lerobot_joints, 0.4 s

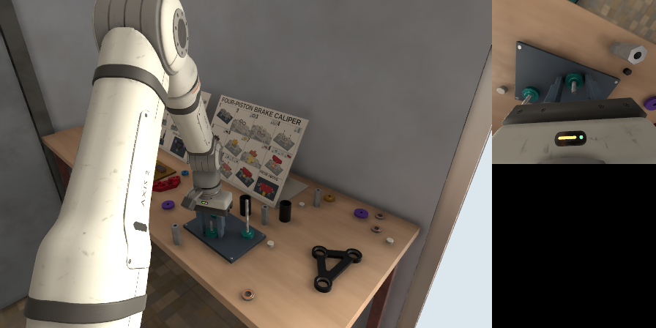R joints -32 37 109 0 33 12, 491 271 22, 0 0 -100, -35 94 0, 43. Torso joints 519. Base. Camera 46 -217 571, 68 56 -47, 63 -78 -1
{"j1.pos": -32.2, "j2.pos": 37.5, "j3.pos": 109.2, "j4.pos": -0.2, "j5.pos": 33.1, "j6.pos": 12.0, "grip.pos": 39, "t1.pos": 519.4, "forward.pos": 0.0, "left.pos": 0.0, "turn_left.pos": 0.0}

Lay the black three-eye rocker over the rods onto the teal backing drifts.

{"j1.pos": -32.2, "j2.pos": 36.2, "j3.pos": 109.3, "j4.pos": -0.3, "j5.pos": 34.2, "j6.pos": 12.1, "grip.pos": 39, "t1.pos": 519.5, "forward.pos": 0.1, "left.pos": 0.0, "turn_left.pos": 0.0}
